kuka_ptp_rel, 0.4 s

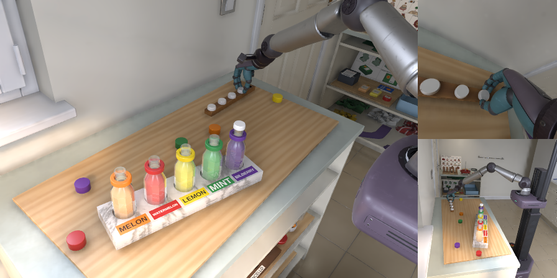R joints 33 76 14 50 -11 18 -7, 732 -303 886, 0 0 -100, 95 -30 0, 23, tips 15 27 124, 24 65 125, 6 65 125, -10 40 60, -21 40 54. Torso joints 791. Base. Camera 86 649 1491, 51 -62 -60, -73 -68 7

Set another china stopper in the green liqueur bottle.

PTP_REL {A1 0.04, A2 -4.78, A3 -0.19, A4 3.17, A5 0.36, A6 1.55, A7 0.64}
GRIP(6.6)
SET_ring({ring_x 0.0, ring_y 0.9, ring_z -1.4})
SET_little({little_x -0.5, little_y 1.2, little_z -2.3})
